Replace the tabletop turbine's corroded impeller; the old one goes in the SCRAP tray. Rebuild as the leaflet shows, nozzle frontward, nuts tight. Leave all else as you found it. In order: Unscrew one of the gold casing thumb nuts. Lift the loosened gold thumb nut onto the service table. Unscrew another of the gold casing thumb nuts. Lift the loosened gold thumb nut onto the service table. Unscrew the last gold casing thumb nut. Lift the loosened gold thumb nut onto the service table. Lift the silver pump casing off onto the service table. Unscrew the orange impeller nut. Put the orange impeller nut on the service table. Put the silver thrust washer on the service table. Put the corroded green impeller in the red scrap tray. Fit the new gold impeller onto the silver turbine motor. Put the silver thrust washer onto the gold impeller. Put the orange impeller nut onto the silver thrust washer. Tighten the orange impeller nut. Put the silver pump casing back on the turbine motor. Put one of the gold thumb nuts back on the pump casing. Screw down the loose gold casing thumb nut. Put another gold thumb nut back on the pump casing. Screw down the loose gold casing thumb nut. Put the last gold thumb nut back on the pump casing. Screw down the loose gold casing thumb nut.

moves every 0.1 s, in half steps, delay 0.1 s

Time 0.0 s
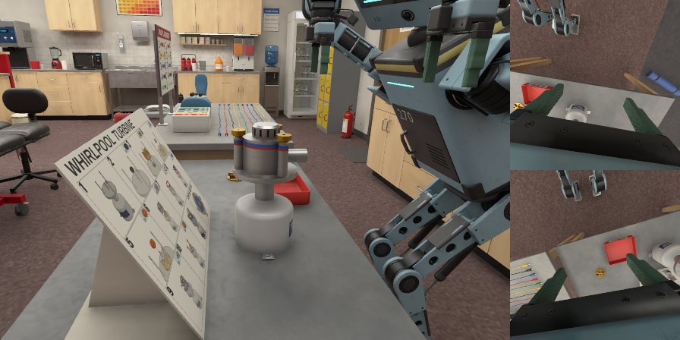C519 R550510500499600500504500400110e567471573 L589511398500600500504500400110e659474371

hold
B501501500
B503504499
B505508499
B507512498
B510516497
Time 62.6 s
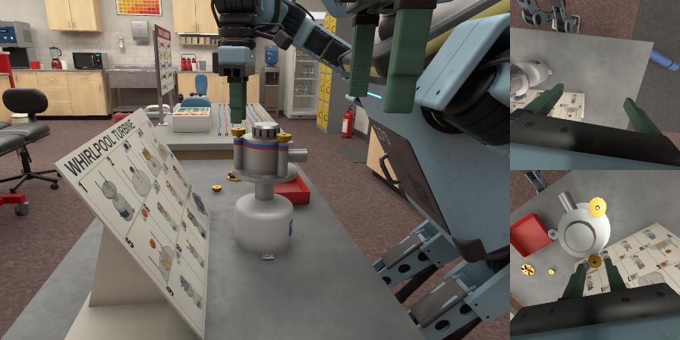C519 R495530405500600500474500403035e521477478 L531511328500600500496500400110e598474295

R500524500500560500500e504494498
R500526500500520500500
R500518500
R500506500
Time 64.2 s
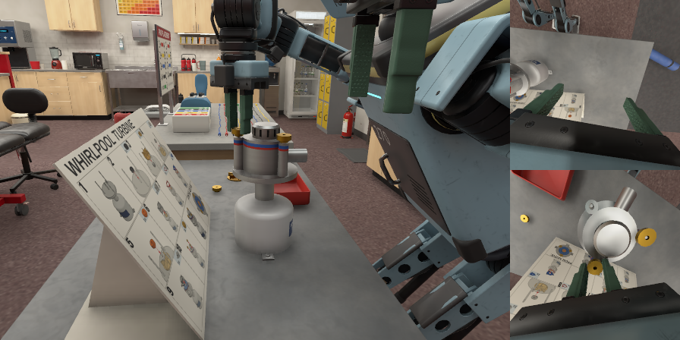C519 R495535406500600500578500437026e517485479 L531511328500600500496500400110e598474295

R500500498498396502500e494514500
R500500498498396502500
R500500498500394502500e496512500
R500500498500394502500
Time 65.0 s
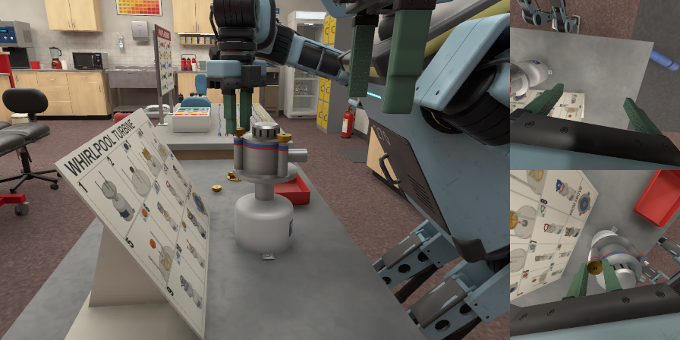C519 R495535406500600500561500579026e515492478 L531511328500600500496500400110e598474295

R502498500498396502500e498506504
R502496500498394502500
R502494500498394500500
R502494500500394500500e498508496
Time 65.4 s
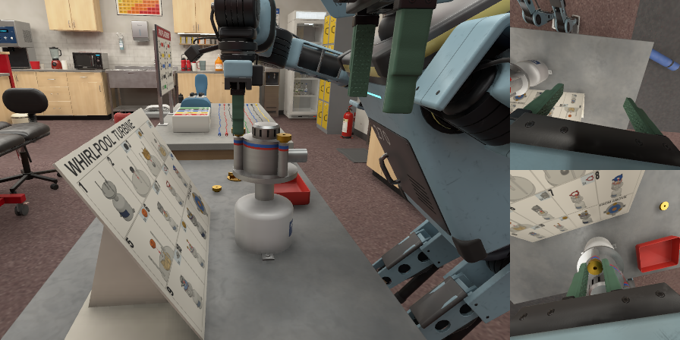C519 R495535405499600500486500599026e515494478 L531511328500600500496500400110e598474295

R502492500498394500500
R502490500498404500500
R502490500500440500500
R502490502500478500500e502492500
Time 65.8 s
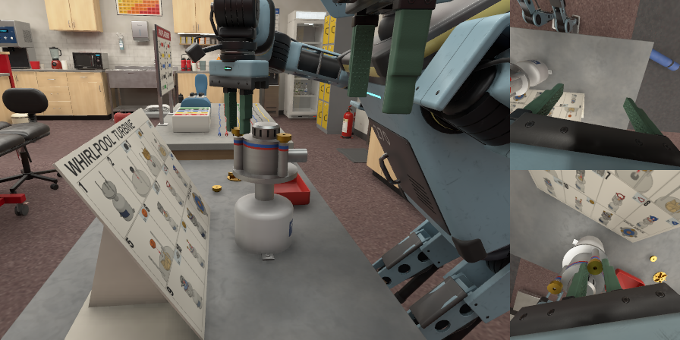C519 R495535405500600500424500564026e514497478 L531511328500600500496500400110e598474295

Re502490502
hold
R502492500500508500510
R502486500500544500509
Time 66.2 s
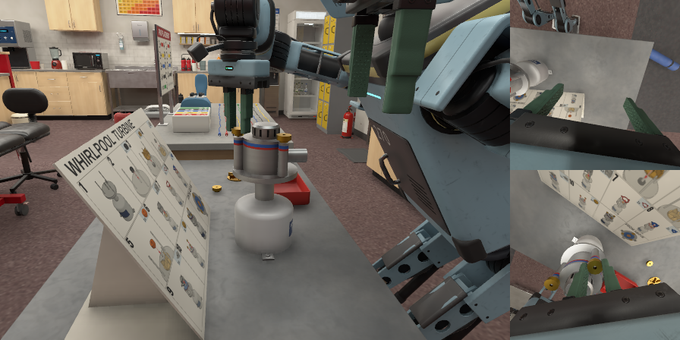C519 R495535405500600500421500562025e514496478 L531511328500600500496500400110e598474295

R502482500500584498500e504482496
R500484500500602498500e506478500
R498480500500604500500e506478498
R498486502502606500500e506480498
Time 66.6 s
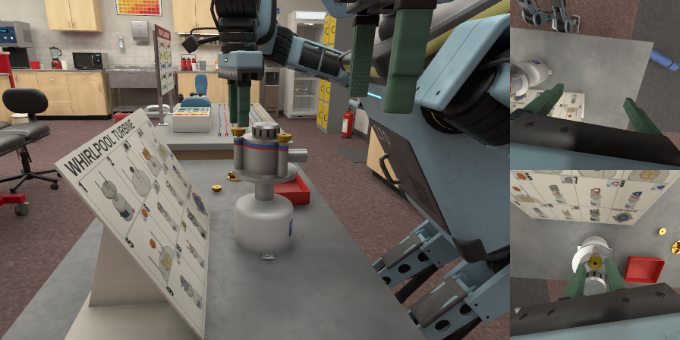C519 R495531405500600499471500596034e515493478 L531511328500600500496500400110e598474295

R500496500502606498500e506486502
R500500500500604498500
R500500500500604498500
R500500500500606500500e504486502
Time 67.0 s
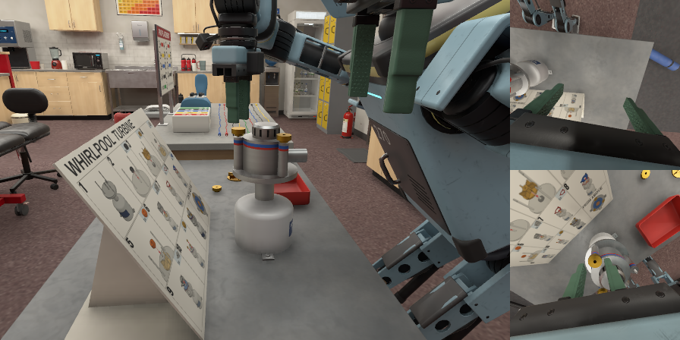C519 R495529406500600500548500587034e516490478 L531511328500600500496500400110e598474295

R500500500500606500500
R500500500502604498500e506486500
R500500500500606498500
R500500500500604500500e506482500
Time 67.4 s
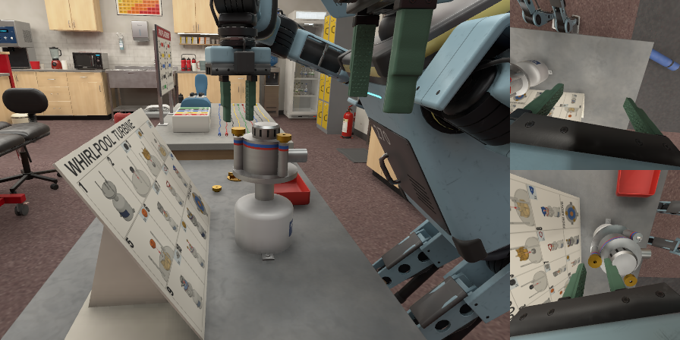C519 R495529405500600500597500526034e517487478 L531511328500600500496500400110e598474295

R500500500502604500500
R502500500500604498500e506482496
R500500500500604498500
R498498500500606500500
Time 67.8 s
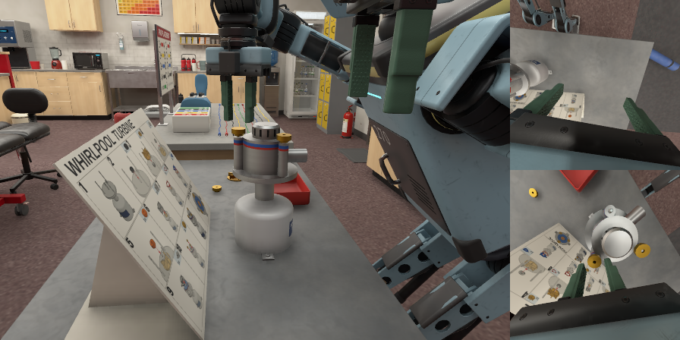C519 R495529406500600500586500449034e518483478 L531511328500600500496500400110e598474295

R500500500500606500500e508480497
R500500500500606500500
R500500500500604498500e512478499
R502500500500604498500
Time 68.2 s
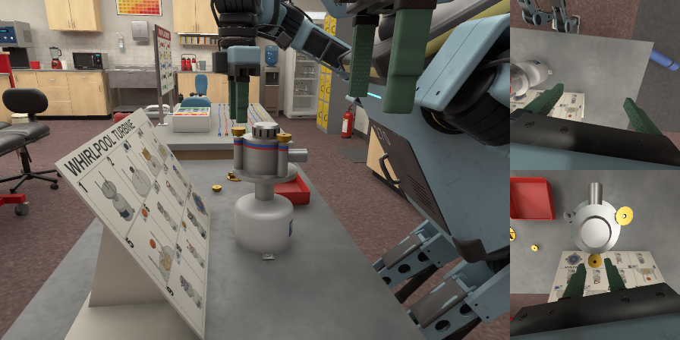C519 R495529405500600500524500403034e520479478 L531511328500600500496500400110e598474295

R500500500500604500500
R500508500500604500500e510480497
R500518500500598500500e510482497
R500524500500560500500e504494498
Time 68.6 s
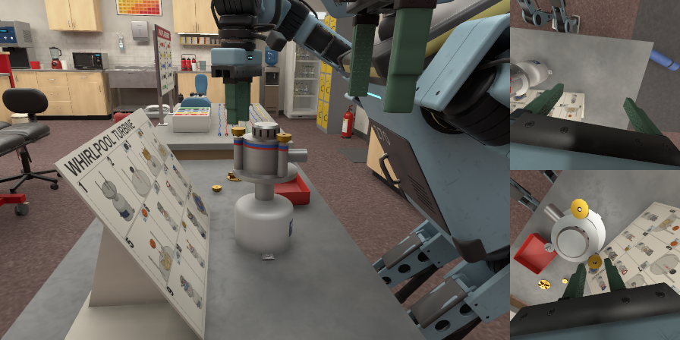C519 R495530405500600500448500415034e522475477 L531511328500600500496500400110e598474295

R500526500500522500500
R500516500
hold
hold
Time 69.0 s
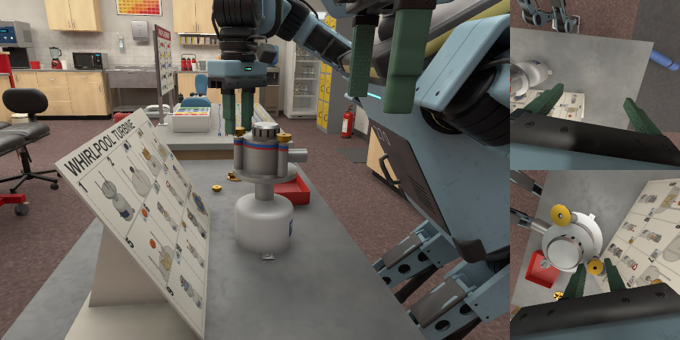C519 R495535405500600500433500426034e523475477 L531511328500600500496500400110e598474295

R500500500500454500482
R500500500500410500500e488520505
R498500500500396500500
R498500500500396500500e490520505
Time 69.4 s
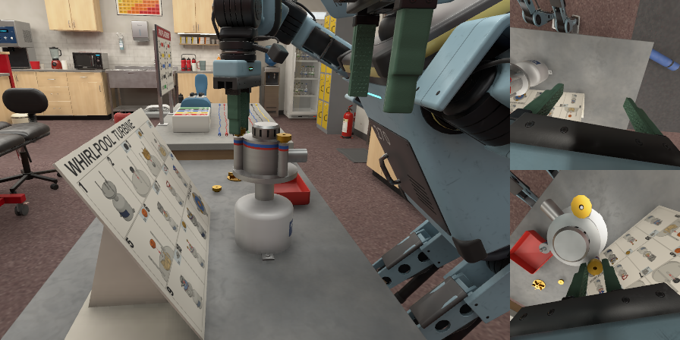C519 R495535405500600500471500404026e521477478 L531511328500600500496500400110e598474295

R498500500498396500500
R500500500498394500500
R500500500500394502500e492518501
R500500500500396502500
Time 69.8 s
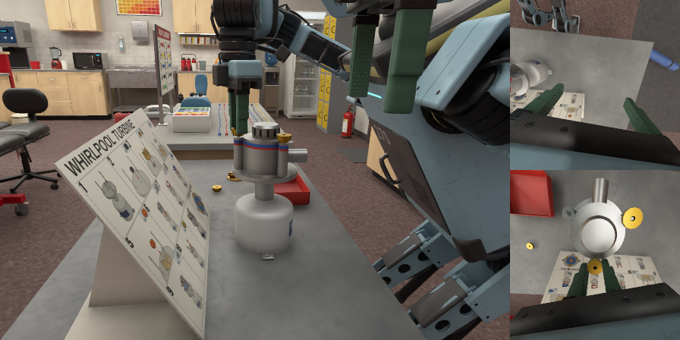C519 R495535406500600500547500412025e518482479 L531511328500600500496500400110e598474295

R500500500498394500500e492518501
R500500500500396500500
R500500500500396502500e494516502
R500500500498394500500
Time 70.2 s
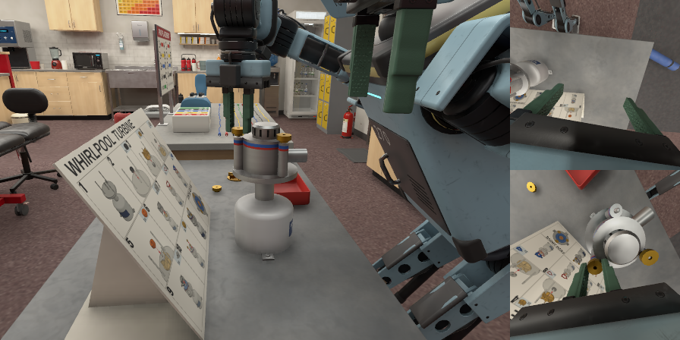C519 R495535406500600500596500472025e517486479 L531511328500600500496500400110e598474295

R500500500498394500500e496510502
R500500500500396502500
R500500500500394502500
R500500500498396500500
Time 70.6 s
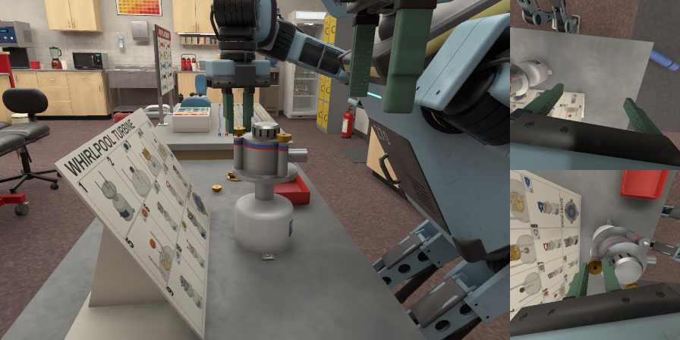C519 R495535406500600500587500550025e516489479 L531511328500600500496500400110e598474295

R500500500498396500500e496512500
R500500500498394502500
R500498500498394502500
R500496500498396500500e498506498
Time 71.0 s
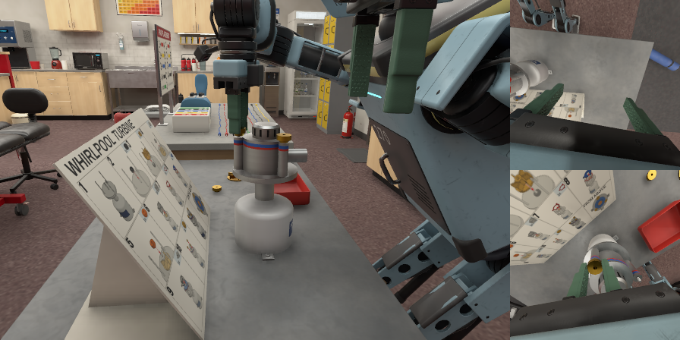C519 R495535406500600500525500597025e515492478 L531511328500600500496500400110e598474295

R502496500498394500500
R502494500498396502500
R502492500498394500500e498506498
R502492500498402500500
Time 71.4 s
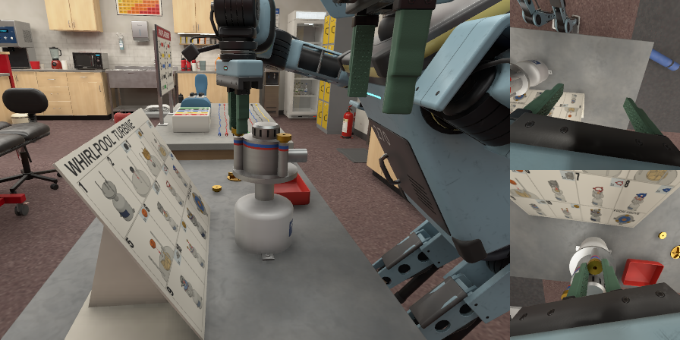C519 R495535405500600500448500586025e514495478 L531511328500600500496500400110e598474295

R500490500498440500500
R500490500498480500500
hold
hold
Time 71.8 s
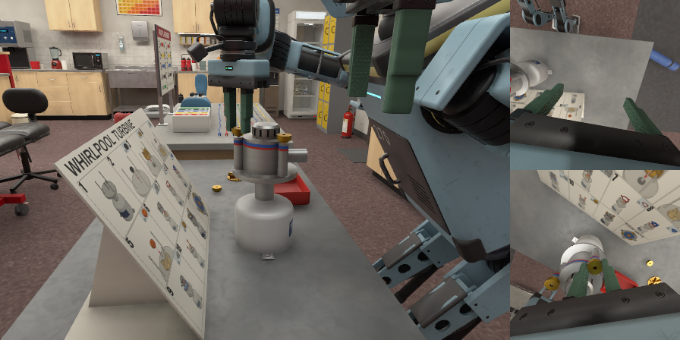C519 R495535405500600500421500561025e514496478 L531511328500600500496500400110e598474295

R502486500500544500510e504482498
R502480500500588500500e506476500
R502470500500604500500e506476496
R500478502500606498500e506480500
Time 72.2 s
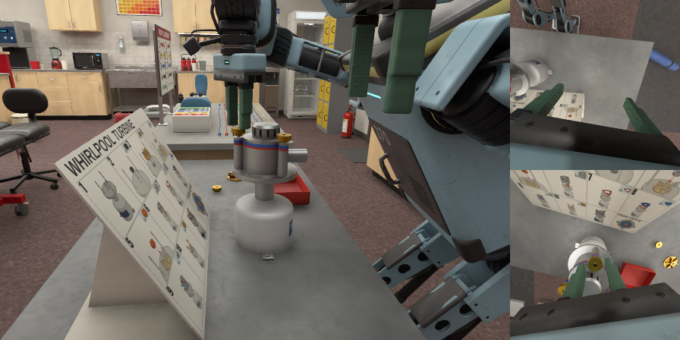C519 R495531405499600500453500588035e515493478 L531511328500600500496500400110e598474295

R498488500500604498500e506482500
R498498500502604498500e506486500
R502500500502604498500
R502500500500606500500
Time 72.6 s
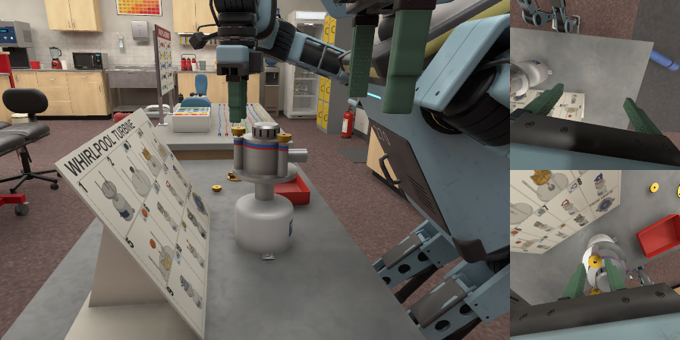C519 R495529405500600500530500595035e516489478 L531511328500600500496500400110e598474295

R500500500500606500500e504486502
R498502500500606500500
R500500500500604498500e506482500
R500500500500604498500
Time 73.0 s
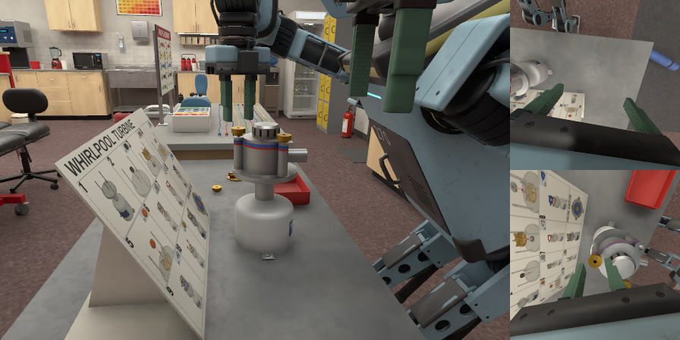C519 R495529405500600499590501544035e517487478 L531511328500600500496500400110e598474295

R500498500502604500500
R500500500502604498500e508484501
R500500500500606498500
R500500500500606500500
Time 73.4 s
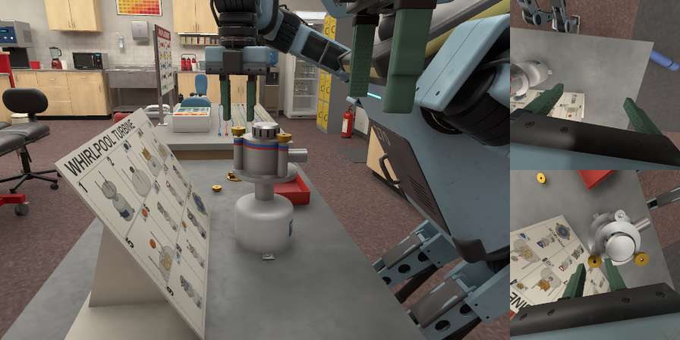C519 R495529406500600500595500468035e518483478 L531511328500600500496500400110e598474295

R500500500500604500500e508482501
R500500500500606500500
R500500500500606498500e510480499
R500500500500604498500
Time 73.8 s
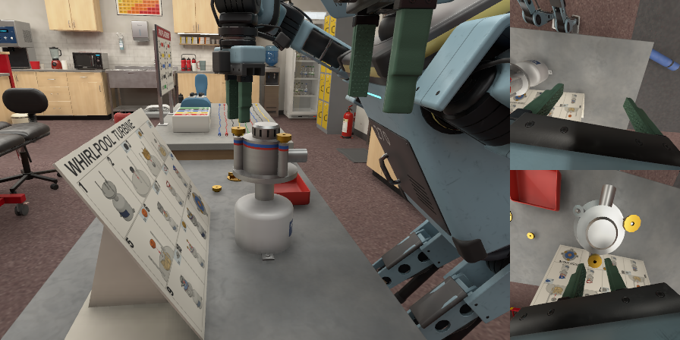C519 R495529405500600500542500409035e520480478 L531511328500600500496500400110e598474295

R500500500500604500500e512476497
R500502500500604500500
R500508500500604500500e512480495
R500516500500598498500e510486495
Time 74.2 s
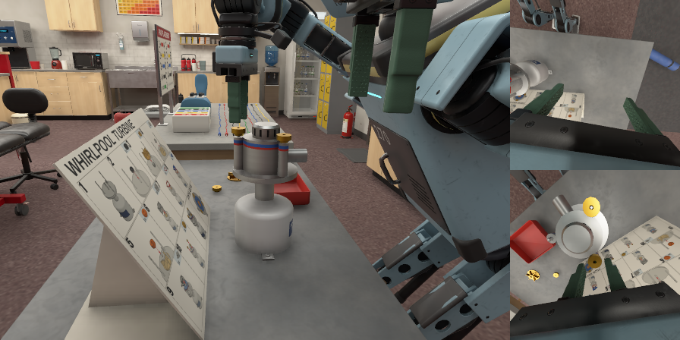C519 R495529405500600500465500406035e522475477 L531511328500600500496500400110e598474295

R500522500500560498500e498504500
R500526500500520500500e486522505
R500518500
R500506500500500500500
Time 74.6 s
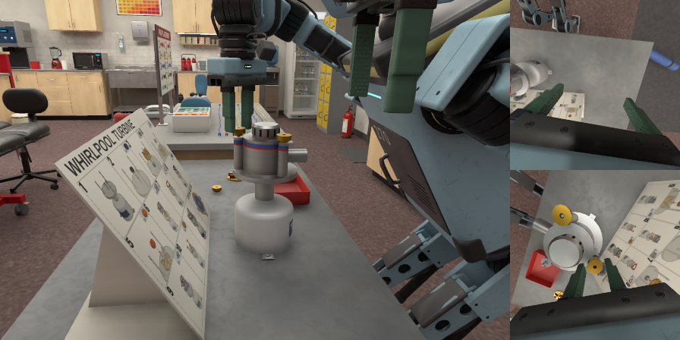C519 R495534405500600500433500425035e522475477 L531511328500600500496500400110e598474295

hold
hold
R500500500500456500481
R500500500500412500500
R500500500498396500500e488522505
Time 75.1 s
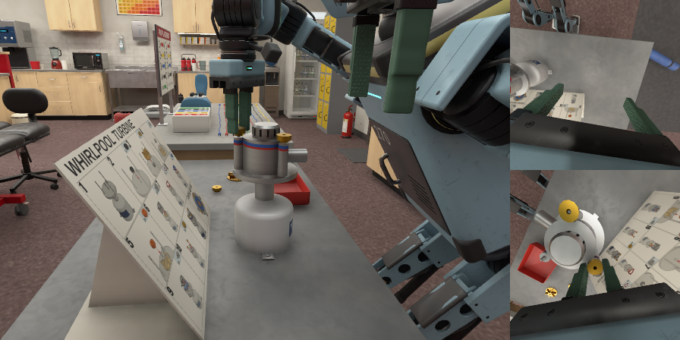C519 R495534405500600500452500412026e521477477 L531511328500600500496500400110e598474295

R498500500498394502500
R498500500500394502500e492518503
R500500500500394500500
R500500500500394500500e492518501
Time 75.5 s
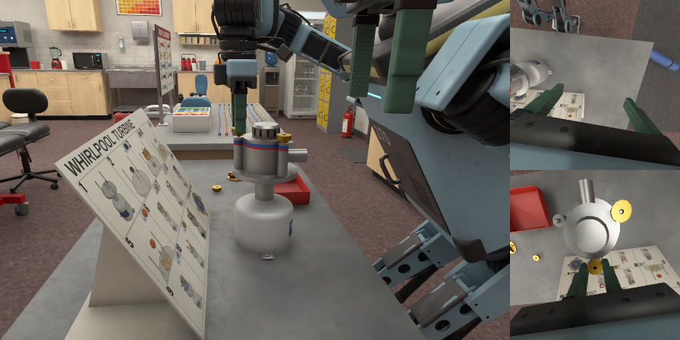C519 R495534406500600500529500404026e519482478 L531511328500600500496500400110e598474295

R500500500500396500500
R500500500498394500500e494514502
R500500500498394500500
R500500500498394502500
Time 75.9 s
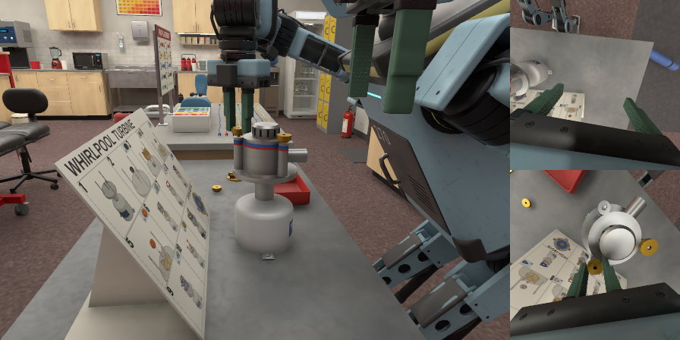C519 R495534406500600500589500454026e517486479 L531511328500600500496500400110e598474295

R500500498500394502500e494518498
R500500498500396500500
R500500500500396500500e498508500
R500502500500394502500
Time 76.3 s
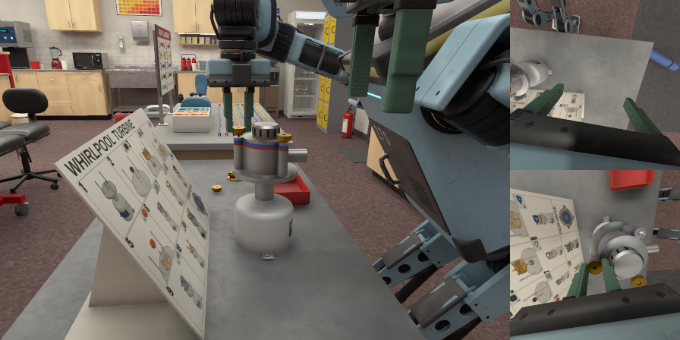C519 R495534405500600500595500531025e516490479 L531511328500600500496500400110e598474295

R500500500500394502500
R502500500500396500500e496516500
R500500500498396500500
R500498500498394500500e498508502
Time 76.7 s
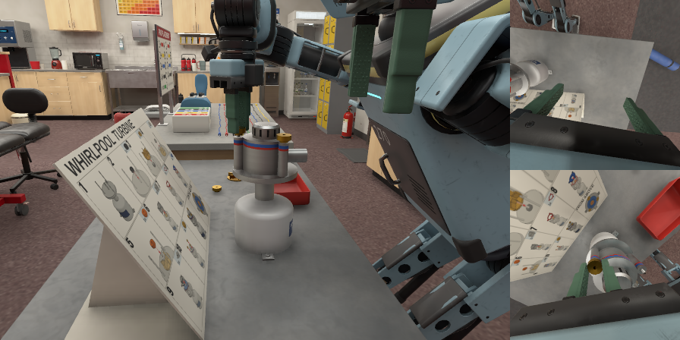C519 R495534406500600500544500590025e515492478 L531511328500600500496500400110e598474295

R500496500500396502500
R500496500500396502500
R500498500500394500500e498508496
R500498500500396500500
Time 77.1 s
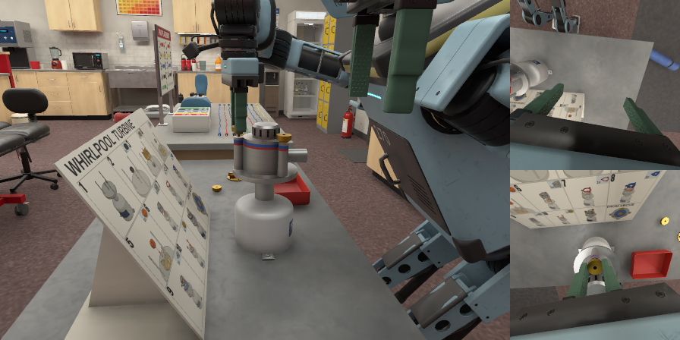C519 R495534406500600500466500594025e514495478 L531511328500600500496500400110e598474295

R500496500498402500500
R500498500500438500500
R500498500500480500500
hold
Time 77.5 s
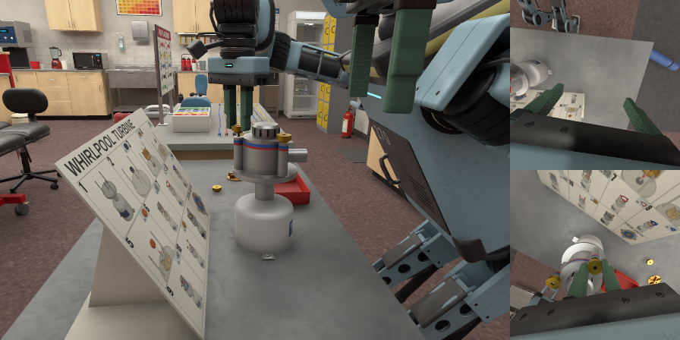C519 R495533406500600500421500561025e514497478 L531511328500600500496500400110e598474295

hold
R500476502e506478502
R499454510500506500500
R499458542500528502500e503464540
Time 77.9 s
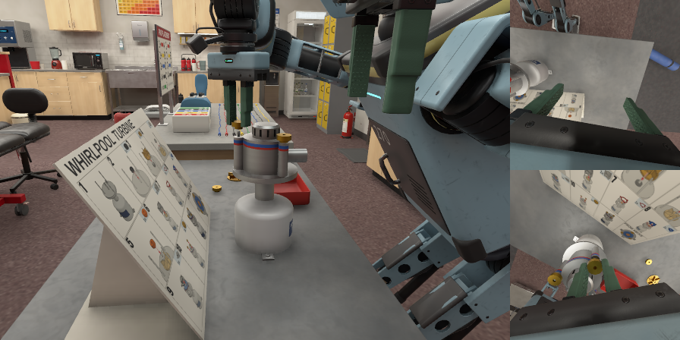C519 R495530406500600500421500562025e514495478 L531511328500600500496500400110e598474295

R497478578500554500500e501466582
R495490604500570498500e501474604
R494494618500578498500
R494498620502582498500
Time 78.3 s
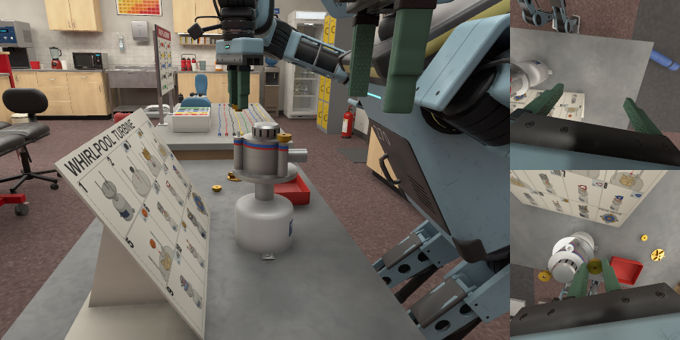C519 R494525424500600499454500589025e515488493 L531511328500600500496500400110e598474295

R496502620502586498500e519498609
R494514616502590498500e527498606
R495528608500596498500e531506602
R496554588500600498500e527516582
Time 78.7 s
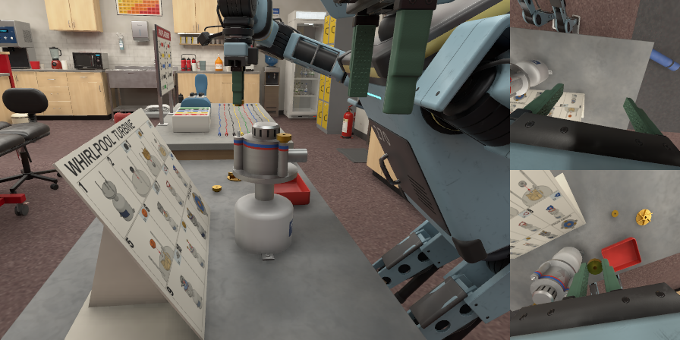C519 R494527450500600499519501598025e519487517 L531511328500600500496500400110e598474295

R498578568502602498500
R497600542502600498500
R497610522502594500500
R499618510500588500500
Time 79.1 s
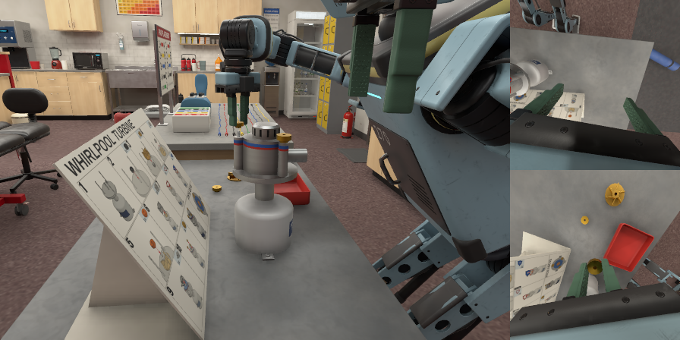C519 R493546462500600500581500558025e523493532 L531511328500600500496500400110e598474295

R500620502500584500500
R500618500500582500500
R500616498500580500500
R500600498500568500500
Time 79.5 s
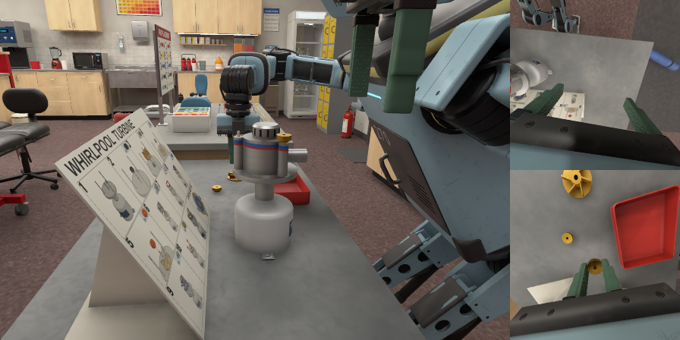C519 R493572463500600500600500499025e522506534 L531511328500600500496500400110e598474295

R500582500500554500500
R500558500500532500500e496526494
R500538500500514500500
R500528500
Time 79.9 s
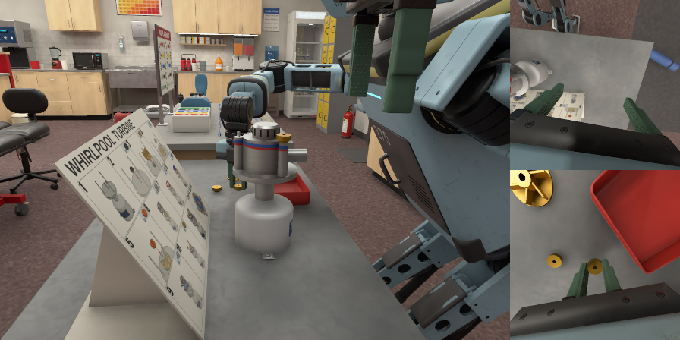C519 R493588463500600500594500465025e520515532 L531511328500600500496500400110e598474295

R500526500
R500516500
hold
hold
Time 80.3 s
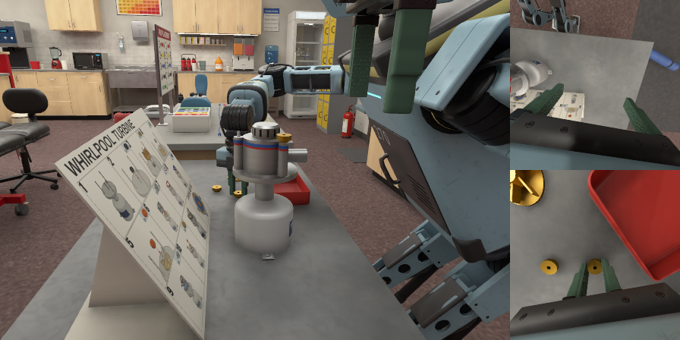C519 R493593463500600500594500465025e520518532 L531511328500600500496500400110e598474295

R500500500
R500502500
hold
R500502500
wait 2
R500500500500500500511
hold
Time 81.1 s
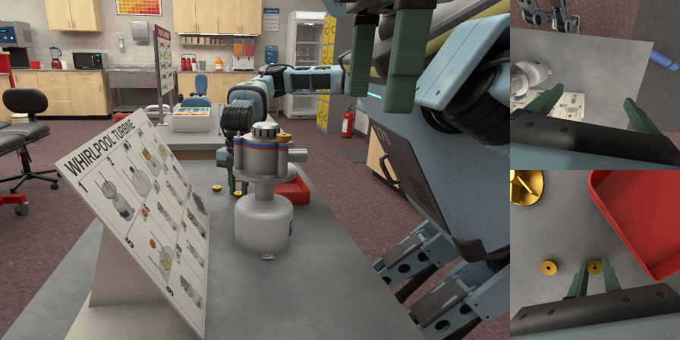C519 R493593463500600500594500465025e520518532 L531511328500600500496500400110e598474295

hold
hold
R500486500500502500500
R500462500500506500500
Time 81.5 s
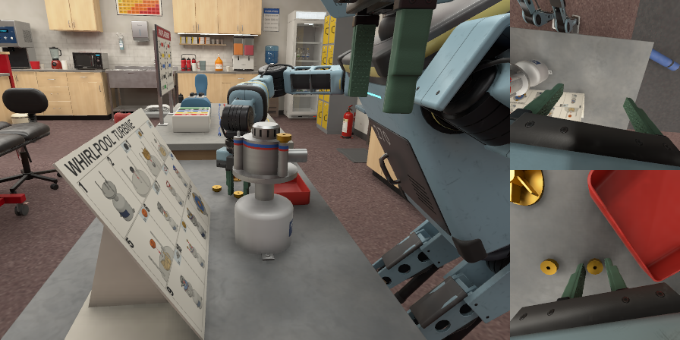C519 R493593463500600500594500465036e520518532 L531511328500600500496500400110e598474295

R500430500500518500500
R500402500500540500500e505448508
R500386500500558500500e508432507
R500380500500564498500
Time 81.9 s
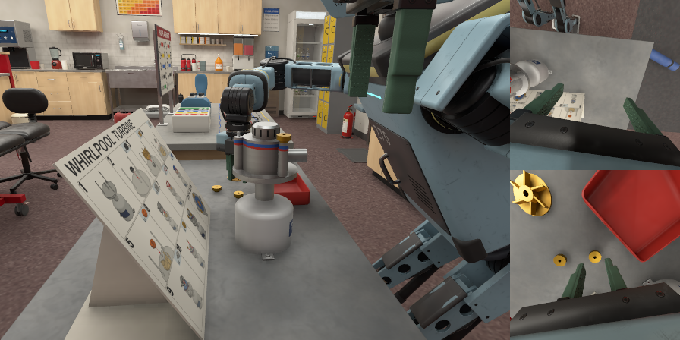C519 R493579463499600500587500450036e521511533 L531511328500600500496500400110e598474295

R500378500500564498500
R500376500500566498500
R502376494500568498500e513432491
R507378480500574500500e512424477
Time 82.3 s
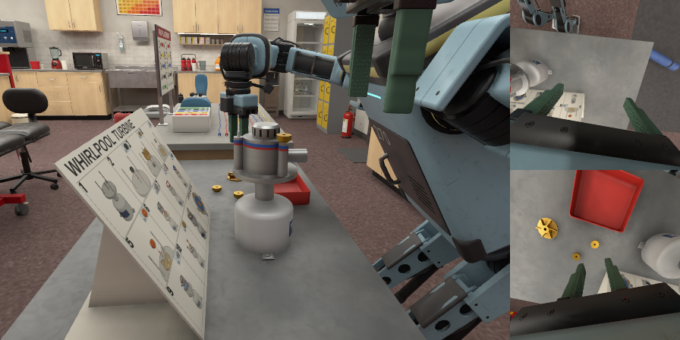C519 R493552463500600500553500415036e523497534 L531511328500600500496500400110e598474295

R515392459502580500500e507424458
R525410431502586498500e500430438
R532436408500584498500e495438420
R537464392500580500500e494448409
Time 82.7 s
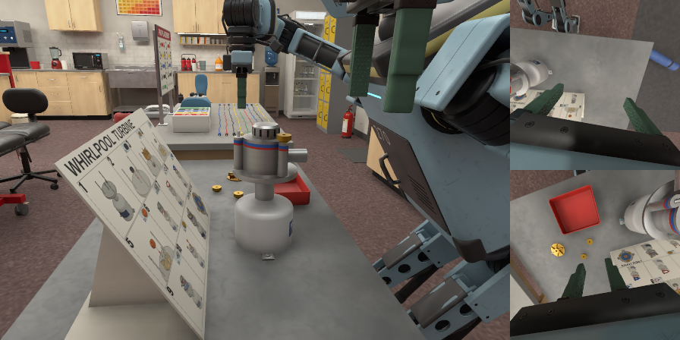C519 R496528454500600500495500400036e525481525 L531511328500600500496500400110e598474295

R542486384500574500500e494458403
R542498382500570500500
R540502382500566500500e493490397
R542502382498566500500
